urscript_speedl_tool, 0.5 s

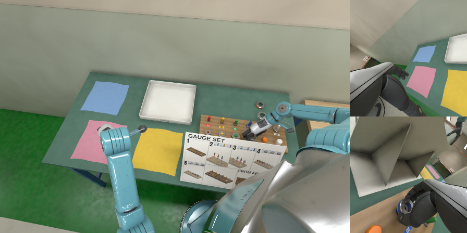R 398 921 428, -1 100 0, -96 -1 -26, 39, tips 15 20 124, 22 74 125, 4 75 125. L -232 643 278, 0 100 0, 75 0 -66, 96, tips 15 12 123, 21 -106 124, 4 -106 125. Base. Camera 1834, -2 86 52, 100 2 0

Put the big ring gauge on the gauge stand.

speedl(in_tool([0.000, -0.002, 0.018, 0.02, 0.00, 0.00]), a=5) # right
rq_move(189) # right
set_thumb([0.000, 0.000, 0.000]) # right
set_index([0.000, 0.000, 0.000]) # right
set_middle([0.000, 0.000, 0.000]) # right
speedl(in_tool([0.000, 0.000, 0.000, 0.00, 0.00, 0.00]), a=5) # left
rq_move(0) # left
set_thumb([0.000, 0.000, 0.000]) # left
set_index([0.000, 0.000, 0.000]) # left
set_middle([0.000, 0.000, 0.000]) # left
set_base([0.000, 0.000, 0.000])
